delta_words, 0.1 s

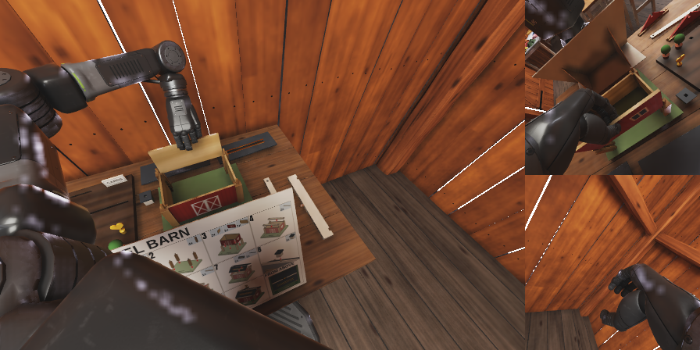R 498 135 166, 10 86 49, 18 -50 85, 40, tips 15 20 124, 21 74 125, 4 74 125, -12 75 122, -27 77 109. L -237 419 450, -10 99 10, -33 -13 94, 1, tips 17 -41 124, 22 -57 123, 5 -56 121, -10 -40 66, -22 -39 60. Base. Head 22 51. Camera 1425, 0 79 62, 100 0 0

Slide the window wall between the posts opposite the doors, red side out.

R right 0 open 1t500500500i500499500m500500500r500500500l500500500 L down 2 close 1t501484494i499507497m500506497r500500500l500500500 B500500500 E500499
